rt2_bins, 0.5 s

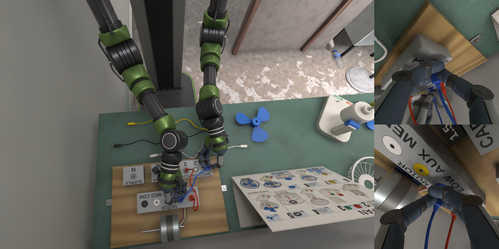R 754 -2 64, 60 18 -78, -68 64 -37, 0, tips 0 -7 143, 12 -3 143, -12 12 147. L 652 130 61, 60 -23 -77, 71 61 36, 0, tips 0 8 143, 12 3 145, -12 -13 146. Base. Camera 718 -8 776, -33 10 -94, 13 99 6

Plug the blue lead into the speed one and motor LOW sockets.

0 128 128 129 128 128 128 255 128 129 127 128 128 128 128 129 129 128 128 129 128 128 128 255 128 121 123 128 134 124 128 134 125 128 128 128
